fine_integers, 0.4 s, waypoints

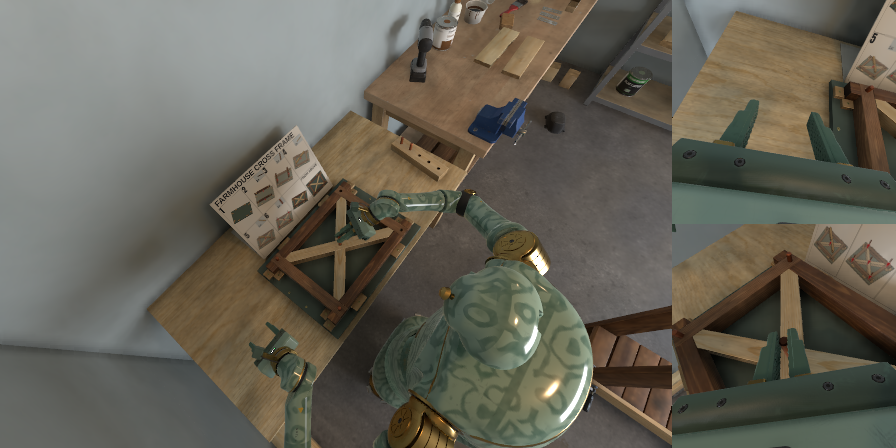R 537 -80 959, 42 71 -57, 86 -51 0, 10. L 516 318 997, 82 0 -58, 0 -100 0, 60. Base. Camera 247 231 1912, 31 -32 -89, -79 -62 -5
53726,-7996,95943,-21149,-12050,-11083,1040,51607,31807,99684,-27865,-62,-14466,5967,0,0,0

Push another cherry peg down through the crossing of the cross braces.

53743,-8233,95938,-21159,-12038,-11084,40,51617,31805,99675,-27865,-60,-14467,5967,2,-15,-3
